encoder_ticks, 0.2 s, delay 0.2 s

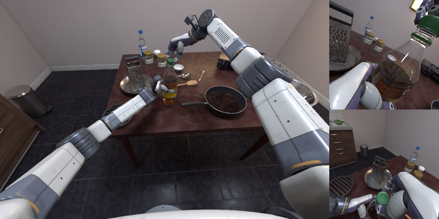R joints 88 14 -65 32 103 -73 -12, 740 -84 283, -27 39 -88, 83 56 -1, 18, tips 16 24 124, 16 69 125, 6 45 62, -10 43 56, -22 42 51. L joints 52 9 -62 63 14 -25 109, 740 -87 109, 30 -84 -46, -94 -33 0, 69, tips 16 -5 125, 21 -88 126, 4 -89 126, -12 -90 122, -28 -88 110. Torso joints 661. Base. Camera 128 -6 610, 66 -5 -75, -7 -100 0
3047,2212,1308,2411,3222,1222,1913,18,16,24,124,16,69,125,6,45,62,-10,43,56,-22,42,51,2645,2153,1344,2767,2212,1762,3291,69,16,-5,125,21,-88,126,4,-89,126,-12,-90,122,-28,-88,110,661,0,0,2048

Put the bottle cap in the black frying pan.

3060,2246,1310,2448,3209,1224,1962,3,17,42,120,18,53,120,6,45,63,-10,43,56,-21,42,51,2644,2152,1346,2767,2208,1762,3292,54,16,-58,111,20,-71,125,5,-75,124,-12,-82,122,-27,-85,110,661,0,0,2048
